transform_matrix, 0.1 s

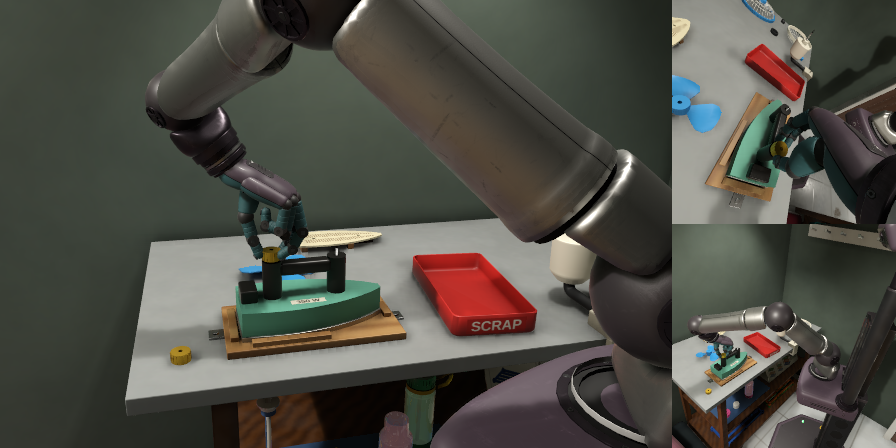R 552 95 130, 0 1 -100, -43 -90 -1, 17, tips 14 30 125, 24 62 125, 6 61 125, -9 40 59, -21 40 53. Base. Camera -133 435 426, 79 -52 -32, -54 -84 1
matrix: 0.900 -0.435 0.001 0.552 -0.435 -0.900 0.009 0.095 -0.004 -0.009 -1.000 0.130; gripper: 0.017; thumb: 0.014 0.030 0.125; index: 0.024 0.062 0.125; middle: 0.006 0.061 0.125; ring: -0.009 0.040 0.059; little: -0.021 0.040 0.053
base: 0.000 0.000 0.000

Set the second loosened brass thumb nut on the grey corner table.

matrix: 0.983 0.183 0.002 0.551 0.183 -0.983 0.002 0.094 0.002 -0.002 -1.000 0.129; gripper: 0.002; thumb: 0.016 0.049 0.119; index: 0.023 0.053 0.122; middle: 0.006 0.055 0.122; ring: -0.009 0.041 0.057; little: -0.021 0.041 0.052
